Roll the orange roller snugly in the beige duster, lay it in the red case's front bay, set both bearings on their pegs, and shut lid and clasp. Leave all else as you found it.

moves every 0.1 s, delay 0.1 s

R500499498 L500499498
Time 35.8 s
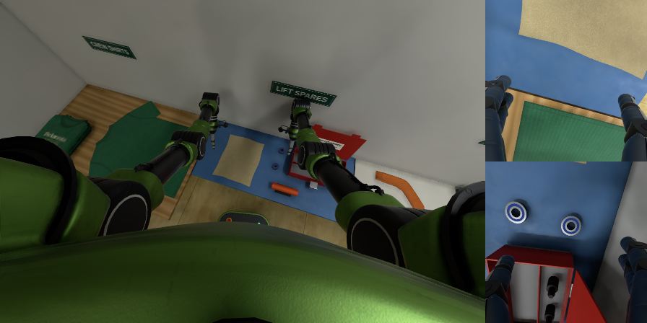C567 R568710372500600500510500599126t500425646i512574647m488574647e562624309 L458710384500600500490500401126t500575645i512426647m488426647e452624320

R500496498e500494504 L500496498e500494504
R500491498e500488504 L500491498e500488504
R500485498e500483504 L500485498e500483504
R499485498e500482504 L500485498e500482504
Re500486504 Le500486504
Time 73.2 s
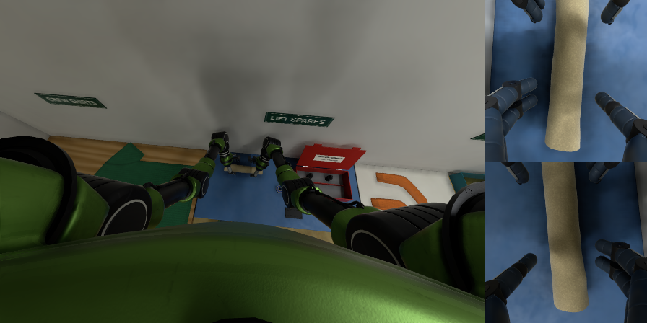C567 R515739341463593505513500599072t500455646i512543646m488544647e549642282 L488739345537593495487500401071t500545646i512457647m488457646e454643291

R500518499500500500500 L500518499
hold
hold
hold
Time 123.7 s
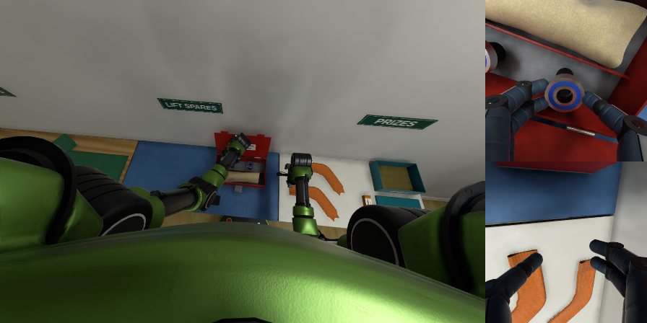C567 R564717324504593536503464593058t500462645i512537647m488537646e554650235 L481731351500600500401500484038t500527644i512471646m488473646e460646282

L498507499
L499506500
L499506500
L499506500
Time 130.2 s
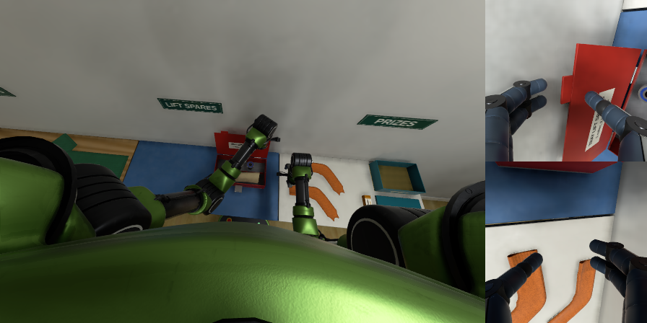C567 R564717324504593536503464593058t500462645i512537647m488537646e554650235 L523684369507576565492566425042t500530645i512471646m488471646e466645280

L498516492501500500500t500499500i500502500m500501500
L497509482t500493498i500506499m500506499
L497501475502500499500t500499500i500501500m500501500
L496496469503500499500
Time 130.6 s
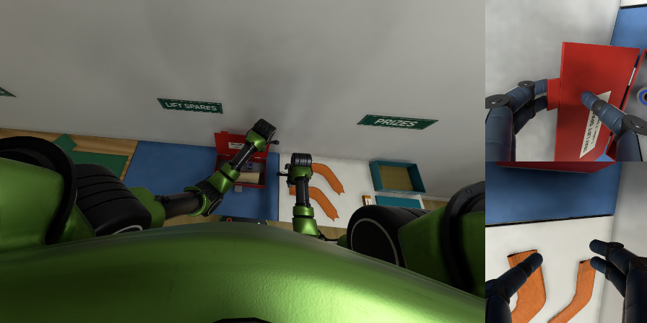C567 R564717324504593536503464593058t500462645i512537647m488537646e554650234 L523688365507575566492566426033t500525645i512475646m488475646e464646277

L496496462504500499500
L495498456505500500500
L495500452505500500500
L494504452505500500500
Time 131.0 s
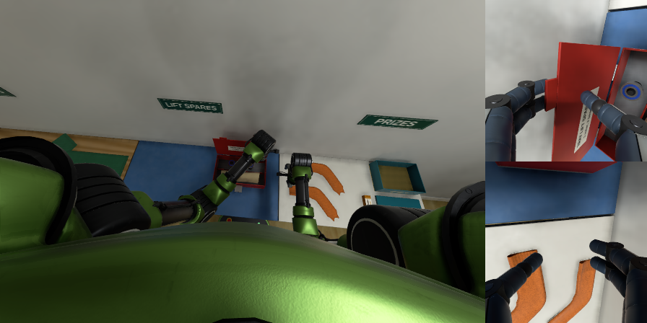C567 R564717324504593536503464593058t500462645i512537647m488537646e554650235 L522687352507571570493570429036t500527645i512473647m488473647e458649267

L495508454504500499500
L495513455504500499500
L495518454505500499500
L494524453506500499500
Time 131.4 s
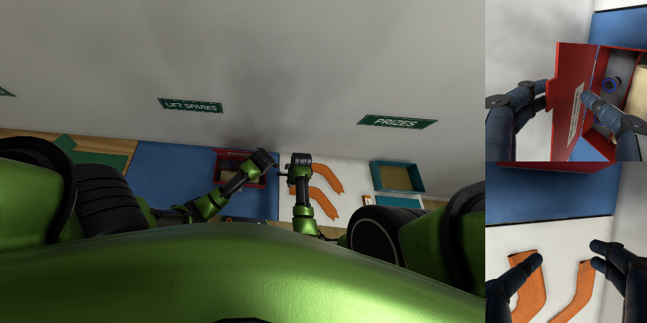C567 R564717324504593536503464593058t500462645i512537647m488537646e554650235 L521690339507568573493573432036t500527645i512473647m488473647e451651260

L494529453507500499500
L495535455507500499500
L495538459506500499500
L496540466505500499500
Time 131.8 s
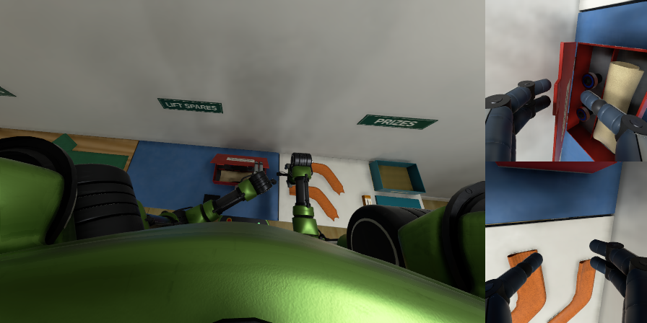C567 R564717324504593536503464593058t500462645i512537647m488537646e555650235 L519701323508562578494579439036t500527645i512473647m488474647e438651252

L496539472505501499500
L497538479505501499500
L498535483504501500500
L498531488503500500500
